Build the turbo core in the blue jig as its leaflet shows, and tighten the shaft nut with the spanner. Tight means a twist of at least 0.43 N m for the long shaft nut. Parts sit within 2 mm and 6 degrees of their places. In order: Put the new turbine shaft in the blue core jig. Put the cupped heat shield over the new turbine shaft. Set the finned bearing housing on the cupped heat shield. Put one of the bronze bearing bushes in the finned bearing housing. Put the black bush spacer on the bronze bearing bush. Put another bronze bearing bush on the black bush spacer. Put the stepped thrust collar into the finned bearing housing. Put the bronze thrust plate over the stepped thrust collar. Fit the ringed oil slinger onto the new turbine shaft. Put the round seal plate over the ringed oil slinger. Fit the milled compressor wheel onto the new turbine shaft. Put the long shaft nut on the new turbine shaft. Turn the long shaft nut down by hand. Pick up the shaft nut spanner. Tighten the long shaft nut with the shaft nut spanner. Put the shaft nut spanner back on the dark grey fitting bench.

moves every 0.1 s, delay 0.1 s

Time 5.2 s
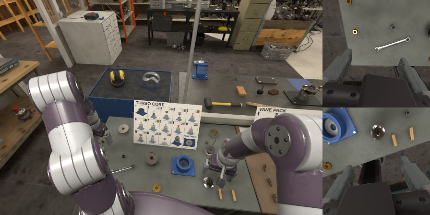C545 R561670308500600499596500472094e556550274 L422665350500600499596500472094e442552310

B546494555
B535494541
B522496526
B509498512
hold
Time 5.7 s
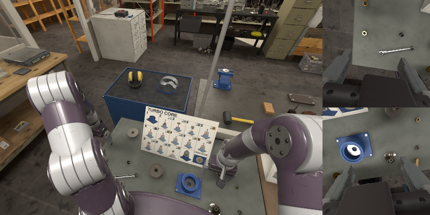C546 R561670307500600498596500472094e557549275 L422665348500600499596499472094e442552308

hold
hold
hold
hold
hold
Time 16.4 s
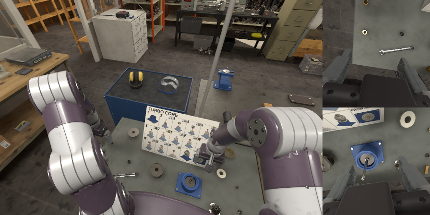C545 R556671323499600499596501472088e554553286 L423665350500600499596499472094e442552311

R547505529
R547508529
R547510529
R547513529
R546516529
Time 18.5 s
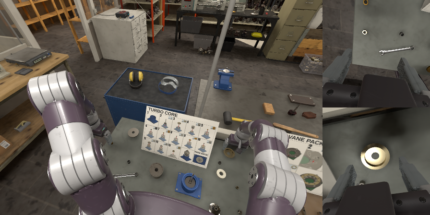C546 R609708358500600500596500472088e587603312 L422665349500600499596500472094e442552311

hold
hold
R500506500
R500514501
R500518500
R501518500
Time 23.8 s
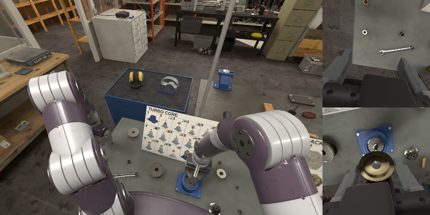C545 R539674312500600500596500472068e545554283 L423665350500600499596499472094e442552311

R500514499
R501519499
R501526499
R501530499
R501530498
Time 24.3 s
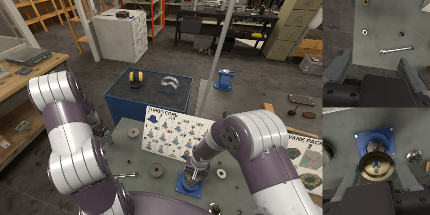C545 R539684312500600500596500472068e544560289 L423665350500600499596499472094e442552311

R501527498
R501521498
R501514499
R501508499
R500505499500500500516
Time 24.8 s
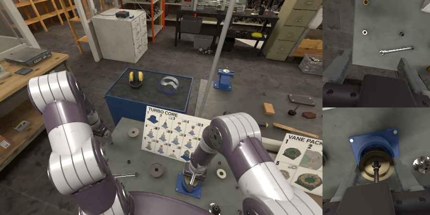C546 R539697312500600500596500472068e542571297 L423665349500600499596499472094e442552311

hold
hold
hold
hold
hold
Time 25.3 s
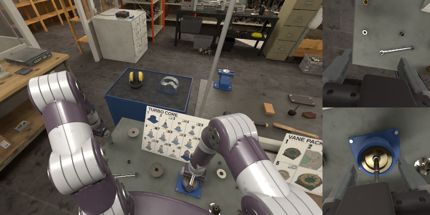C545 R539698312501600500596499472084e542572298 L423665350500600499596499472094e442552311

hold
hold
R501499498
R502499498
hold
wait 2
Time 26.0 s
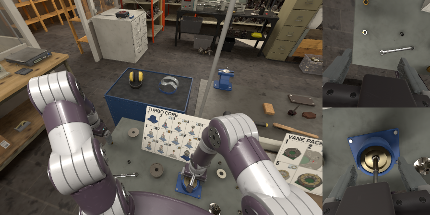C545 R539698312500600500596499472084e542572297 L423665350500600499596499472094e442552311

R500487499 L511503496
R500473499 L523509493501500500500
R501459498 L536514489
R503453497 L543517487
R510451497 L548518486
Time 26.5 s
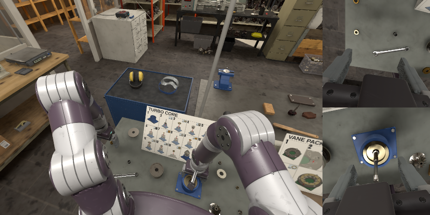C546 R539686311500600500596500472084e543564292 L433670347500600500596500472094e446552311

R519456496500500500460 L549519485
R534468493499500500460 L550520485
R547482490499500500463 L550520486
R554491489 L551520486
R555495489 L550520486
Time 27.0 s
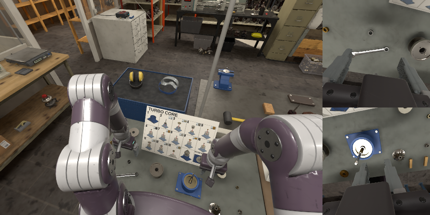C545 R554669309499600500596501472032e553550278 L458680340499600500596501472094e459556316

R556497488 L550520485
R555499488 L549520486
R555500488 L549520486
R555500488 L547519486
R555501488 L540515489
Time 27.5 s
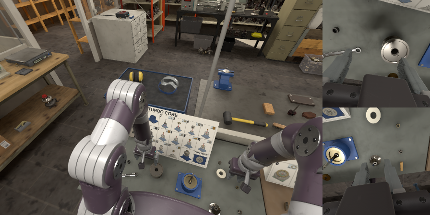C545 R582668304498600501596502472032e567549274 L483691333499600500596501472094e477564321

R553501488499500497500 L530511491
R544501489 L517506495
R532500492 L506502497
R517500495
R506499497500500499500
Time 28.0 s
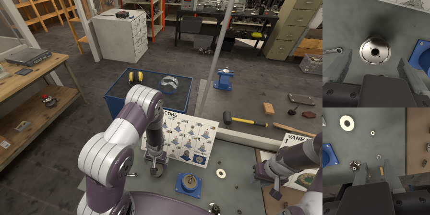C545 R603669299499600500596501472032e579551273 L493695330500600500596500472094e488569320

hold
hold
hold
hold
R498500500
hold
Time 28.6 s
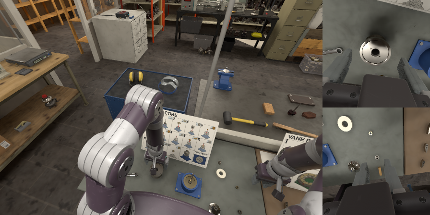C545 R604669299500600500596500472032e580552273 L493695330500600500596500472094e488569320

R498499500
hold
L499499499
hold
L498504497500503500500
Re500500501 L497513494500509500500e500513499
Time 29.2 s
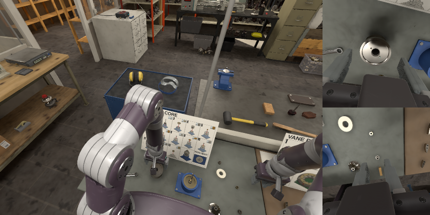C545 R604669299500600500596500472032e580552273 L493695330500600500596500472094e488569320

L497520493500513500500
L498523496500514500500e506522510
L499520499501514500500e507519514
L499516500501515500500e506515511
Re498501499 L500510499501511500500e503510507
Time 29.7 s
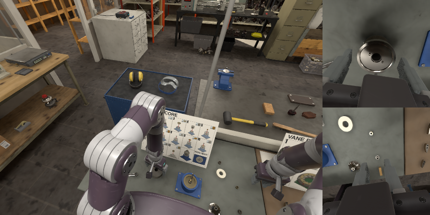C545 R604669299500600500596500472032e580551273 L492706328500600500587500450094e490578324

L500505499500506500500
L499502499
hold
hold
hold
L499499499500500499460
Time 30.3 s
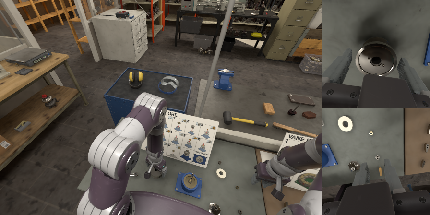C545 R604669299500600500596500472032e580551273 L492708328500600500583500444094e491580326

L499499499500500499460
L499500499500500500460
L500500499501500500490
L500500499500500500490
L499500499500500500490
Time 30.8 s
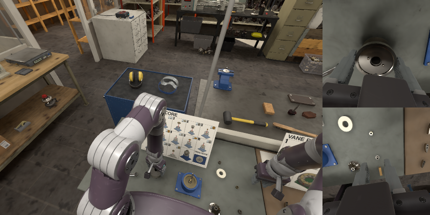C545 R604669299500600500596500472032e580551273 L492708329500600500582500443077e491580325

hold
hold
hold
hold
hold
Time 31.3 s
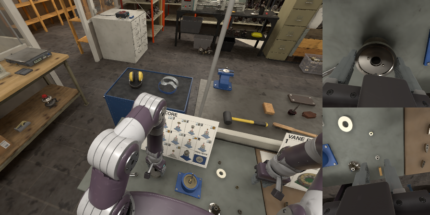C545 R604669299500600500596500472032e580551273 L492708328500600500582500443077e491580325

L500487499
L501473499
L505458498
L509447495500499500500
L515444493500497500500
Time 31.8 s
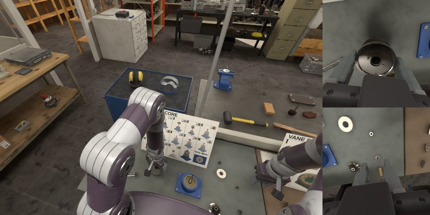C546 R604669299500600500596500472032e580551272 L494696327500600500583500444077e490571320

L521447491500495500500
L528451489500490499500
L534454488500485499500
L537459486500483499500
L541462485500483499500
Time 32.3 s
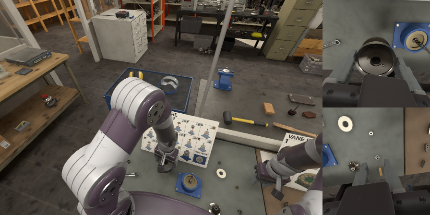C545 R604669299500600500596500472032e580551273 L505673324499600500590500456077e488551302

L544466484500482499500
L547471483500482499500
L549480482500482499500
L547490482500483499500
L535505487500486499500
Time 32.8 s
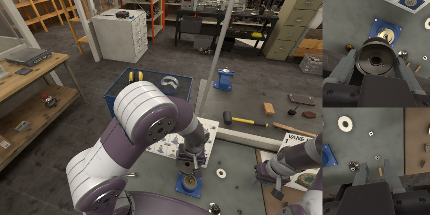C545 R604669299500600500596500472032e580551273 L530658315499600500599501490077e493546291

L521515492500489498500
R498499499 L508512496
L501502498500498499500
hold
hold
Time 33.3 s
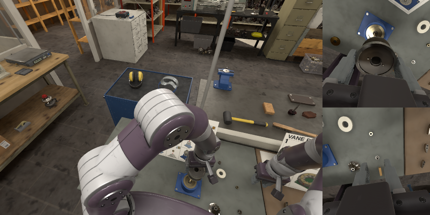C545 R603669299500600500596500472032e579551273 L538663312500600500600500502077e500550291

L497499502
L495502504
L495505503
L497507500
L498514499
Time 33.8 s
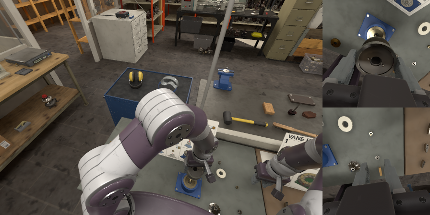C545 R604669299500600500596500472032e579551273 L537666313500600500600500502077e501551292

L498520499
L498528499
L499532500
L498535499
L499533499
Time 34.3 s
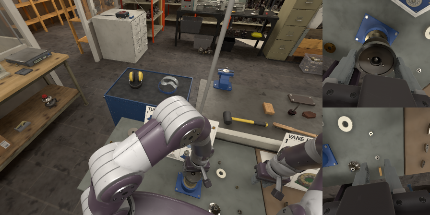C545 R604669299500600500596500472032e579551273 L537681313500600500600500502077e508559296

L498527499
L498519499
L498512499
L499507499
L499503499
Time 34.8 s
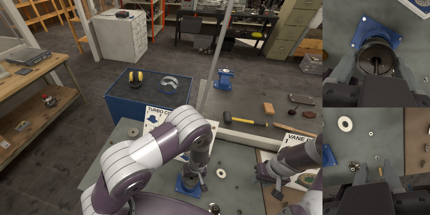C545 R604669299500600500596500472032e579551273 L537693313500600500600500502077e514570300

L499500499
L499498499
hold
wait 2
L499500500500500500514
hold
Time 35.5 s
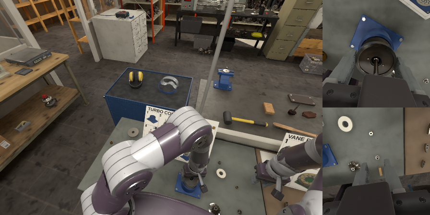C545 R604669299500600500596500472032e579551273 L537695313500600500600500502077e515571300

L498500499
L498499499
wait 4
L498499499
hold
L498499499
hold
hold
L498486499
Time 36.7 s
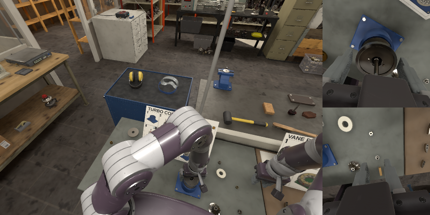C545 R604669299500600500596500472032e580551273 L537695313500600500600500502091e515571301

L498472499
L498458499
L496451500500499500460
L483456507500494500460
L468468516500489501460
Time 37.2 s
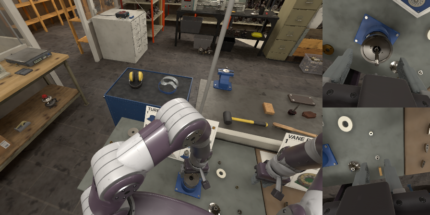C545 R604669299500600500596500472032e579551273 L536680313501600500600499503079e508560297

L456484522500487501482
L451496525500486501500
L449504526500486501500
L448507527500486501500
L448509526501486501500
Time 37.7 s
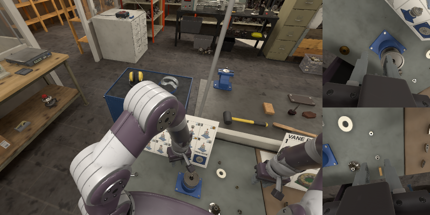C545 R604669299500600500596500472032e580551273 L516672324501600500597499524034e493552301

L448510526501486501500
L448511526501486501500
L449511526501486501500
L449512525501486501500
L450513525500486501500
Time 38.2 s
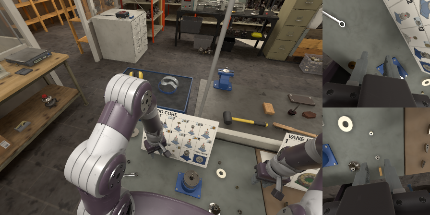C545 R604669299500600500596500472032e580551273 L493677337501600500589499545034e480555313

L450513525500486502500
L449514526501485502500
L449514526501485501500
L449515526501486501500
L450515525501486501500
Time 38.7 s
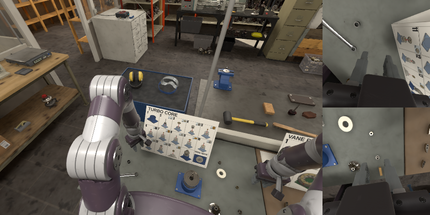C545 R604669299500600500596500472032e580551273 L465685351501600499573500568034e464563324

L451515525501486501500
L450516525501486501500
L451516525501486502500
L451517525500486501500
L452518525500486501500
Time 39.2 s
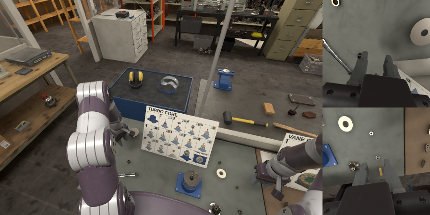C545 R604669299500600500596500472032e580551273 L441694364501600500554500584034e448574332

L453519524501486501500
L455520523501486501500
L464520518501489501500
L474519512501491501500
L486512506
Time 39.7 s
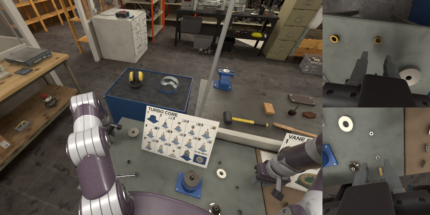C546 R604669299500600500596500472032e580551273 L418704376501600499534501594034e435590337

hold
hold
hold
hold
hold
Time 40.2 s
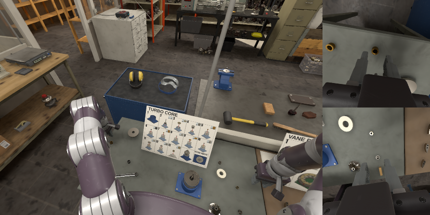C545 R604669299500600500596500472032e580551273 L415707378500600500529500596034e432595338

L502499500
hold
hold
hold
L501506497
L502513495
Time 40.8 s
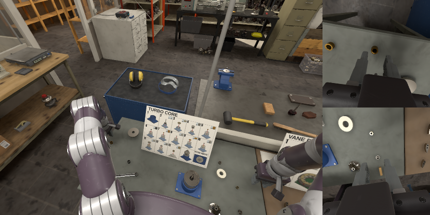C546 R604669299500600500596500472032e580551273 L415707378500600500529500596034e433595338

L502518496
L501517498
L500513499
L500509499
L500505499
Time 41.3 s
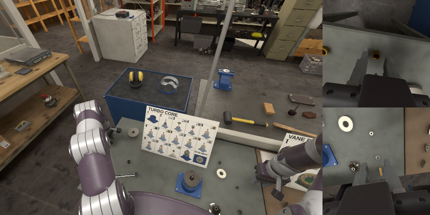C546 R604669299500600500596500472032e580551273 L416715377500600500529500596034e432601339

L500502499
hold
L501500499
hold
hold
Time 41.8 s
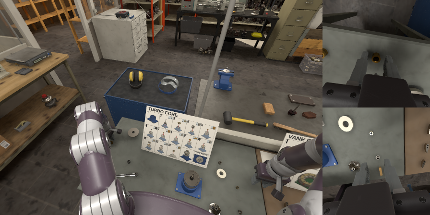C546 R604669299500600500596500472032e580551273 L416717377500600500529500596034e432603340

L500499499500500500466
hold
hold
hold
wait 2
L502486498
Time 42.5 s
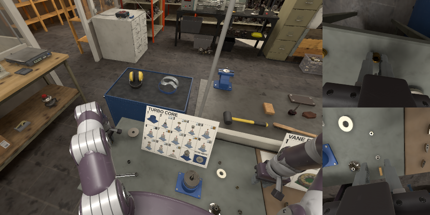C546 R604669299500600500596500472032e580551273 L416717377500600500529500596016e432603340

L506474495
L517464490
L529462483
L537464479
L543469476
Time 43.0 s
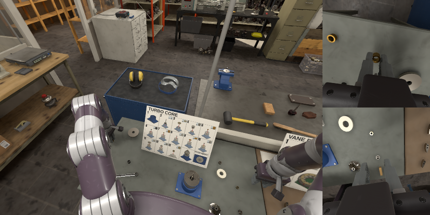C546 R604669299500600500596500472032e580551273 L422705374500600501529499596016e437589337

L545474475
L547477474
Re500500499 L547479474e530471490
L548480473
L548482473
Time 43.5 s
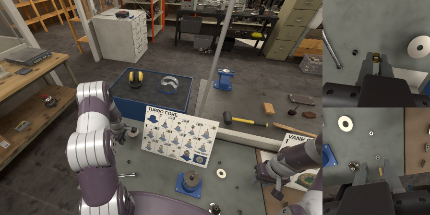C546 R604669299500600500596500472032e580551273 L442693363499600501529500596016e451571331

L549484473
L548484473
L548485473
L549486472
L549486472
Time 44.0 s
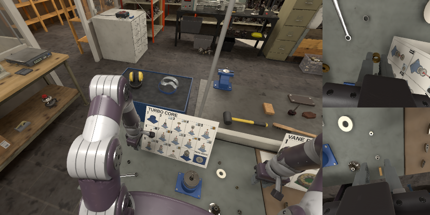C545 R604670299500600500596500472032e580552273 L469684349499600501529500596016e467561323

L549487473
L549487473
L549488472
L549489472
L549490472
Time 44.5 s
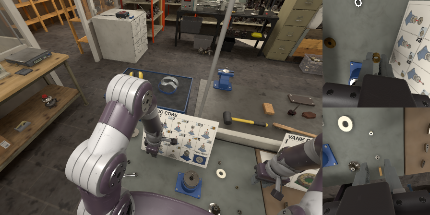C545 R604670299500600500596500472032e580552273 L494677336499600501529500596016e483555311

L549490473
L549490472
L549491472
L549493473499500498500
L547496473
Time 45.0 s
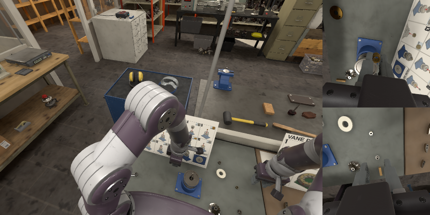C545 R604670299500600500596500472032e580552273 L519673322498600501529499596016e496553300

L539501477
L528505483
L515504491
hold
hold
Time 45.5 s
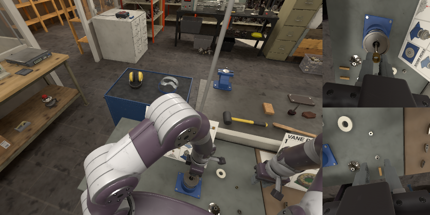C545 R604670299500600500596500472032e579552273 L537673313499600501529500596016e505556295

hold
hold
hold
hold
L498500500
